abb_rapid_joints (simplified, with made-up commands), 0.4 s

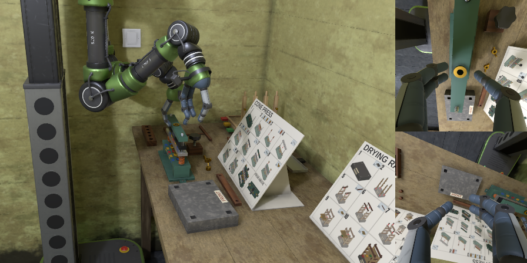R joints 28 -9 142 -23 -99 -154, 337 -405 333, 0 0 -100, -43 90 0, 29, tips 0 -24 146, 12 23 146, -12 23 146. L joints -55 -4 111 -31 -83 -128, 353 -69 191, -1 0 -100, 100 -1 -1, 48, tips 0 33 146, 12 -32 147, -12 -32 147. Torso joints 785. Base. Camera 55 -1466 700, 25 90 -36, 97 -25 5
T_ROB_R: MoveAbsJ [27.9,-8.8,142.0,-22.9,-98.6,-153.7], v10, fine, tool0;
T_ROB_R: g_MoveTo 29.5;
T_ROB_R: Set_thumb [0.0,-23.9,145.6];
T_ROB_R: Set_index [11.5,22.8,146.5];
T_ROB_R: Set_middle [-11.5,22.5,146.5];
T_ROB_L: MoveAbsJ [-54.6,-3.6,110.9,-31.2,-82.7,-128.5], v10, fine, tool0;
T_ROB_L: g_MoveTo 47.9;
T_ROB_L: Set_thumb [0.0,33.1,145.6];
T_ROB_L: Set_index [11.5,-31.9,146.5];
T_ROB_L: Set_middle [-11.5,-31.7,146.7];
Set_torso [784.7];
Set_base [0.0,0.0,0.0];

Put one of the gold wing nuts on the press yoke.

T_ROB_R: MoveAbsJ [27.9,-8.7,141.9,-22.9,-98.6,-153.7], v10, fine, tool0;
T_ROB_R: g_MoveTo 29.7;
T_ROB_R: Set_thumb [0.0,-23.4,145.4];
T_ROB_R: Set_index [11.5,22.3,146.1];
T_ROB_R: Set_middle [-11.5,21.9,145.9];
T_ROB_L: MoveAbsJ [-45.4,7.0,101.1,-33.3,-89.0,-121.6], v200, fine, tool0;
T_ROB_L: g_MoveTo 48.3;
T_ROB_L: Set_thumb [0.0,33.4,145.6];
T_ROB_L: Set_index [11.5,-32.3,146.6];
T_ROB_L: Set_middle [-11.5,-32.2,146.8];
Set_base [0.1,0.1,0.0];
